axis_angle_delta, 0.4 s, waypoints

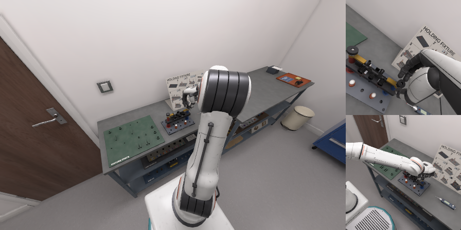R 567 -318 161, -1 -1 -100, 100 5 -1, 30, tips 21 41 176, 34 92 178, 9 92 178, -14 58 92, -31 56 83. Base. Head -28 45. Camera 13 117 745, 63 -34 -70, -47 -88 0

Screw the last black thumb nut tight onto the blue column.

position: 0.0 -0.1 0.0; rotation: 0.02 0.00 1.00 37.0; gripper: 2.5; thumb: 0.0 0.2 0.1; index: 0.0 -0.5 0.0; middle: 0.0 -0.4 0.0; ring: 0.0 -0.1 0.1; little: 0.1 0.0 0.0
base: 0.0 0.0 0.0
head: 0.1 0.0
